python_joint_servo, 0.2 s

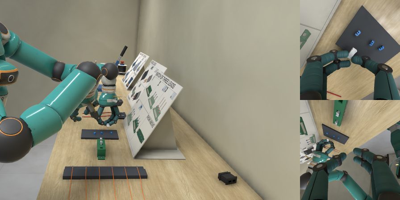R joints 55 44 -32 116 87 -75 -147, 404 -8 143, -6 71 -70, -87 -39 -31, 16, tips 0 -17 146, 12 16 147, -12 16 146. L joints 60 46 -38 93 61 -101 81, 507 214 30, 0 0 -100, -82 -57 0, 2, tips 0 11 129, 12 -11 131, -12 -6 129. Torso joints 451. Base. Camera 421 -1020 435, 21 95 -22, 98 -19 9
right.servo_j([0.962, 0.764, -0.565, 2.018, 1.518, -1.301, -2.565])
right.gripper.move(0.016)
right.move_thumb(0.000, -0.017, 0.146)
right.move_index(0.012, 0.016, 0.147)
right.move_middle(-0.012, 0.016, 0.146)
left.servo_j([1.052, 0.796, -0.663, 1.629, 1.073, -1.765, 1.415])
left.gripper.move(0.002)
left.move_thumb(0.000, 0.011, 0.129)
left.move_index(0.012, -0.011, 0.131)
left.move_middle(-0.012, -0.006, 0.129)
torso.move(0.451)
base.move(0.000, 0.000, 0.000)

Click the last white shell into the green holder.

right.servo_j([0.960, 0.765, -0.565, 2.022, 1.515, -1.299, -2.562])
right.move_thumb(0.000, -0.017, 0.145)
right.move_index(0.012, 0.015, 0.147)
left.servo_j([1.054, 0.796, -0.663, 1.627, 1.076, -1.768, 1.415])
left.gripper.move(0.000)
left.move_thumb(0.000, 0.009, 0.128)
left.move_index(0.012, -0.007, 0.129)
